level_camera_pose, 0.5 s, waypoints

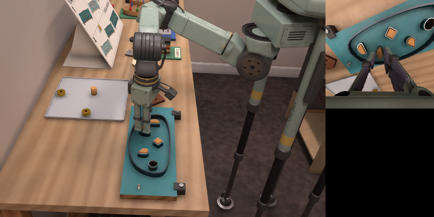R -17 627 752, 0 100 0, -36 0 -93, 23. Base. Camera 687, 3 60 80, 100 -6 0
R496657438500600500464500407023 B500500500

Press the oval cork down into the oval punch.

R495656434500600500464500407023
